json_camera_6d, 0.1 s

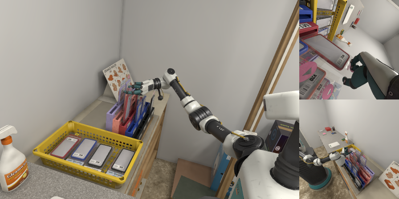R -115 -59 1124, -98 -9 16, -18 47 -86, 39, tips 15 20 124, 21 42 63, 4 106 125, -10 38 59, -21 38 54. Base. Camera 1650, 13 -88 -45
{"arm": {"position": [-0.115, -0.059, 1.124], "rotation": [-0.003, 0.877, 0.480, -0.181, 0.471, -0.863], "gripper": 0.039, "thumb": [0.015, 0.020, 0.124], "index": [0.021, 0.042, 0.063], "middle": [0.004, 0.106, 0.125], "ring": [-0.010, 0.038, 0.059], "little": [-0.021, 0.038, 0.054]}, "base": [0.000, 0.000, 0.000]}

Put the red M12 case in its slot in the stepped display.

{"arm": {"position": [-0.116, -0.053, 1.127], "rotation": [-0.003, 0.878, 0.480, -0.181, 0.471, -0.863], "gripper": 0.024, "thumb": [0.015, 0.030, 0.123], "index": [0.021, 0.042, 0.064], "middle": [0.004, 0.096, 0.127], "ring": [-0.010, 0.038, 0.059], "little": [-0.021, 0.037, 0.054]}, "base": [0.000, 0.000, 0.000]}
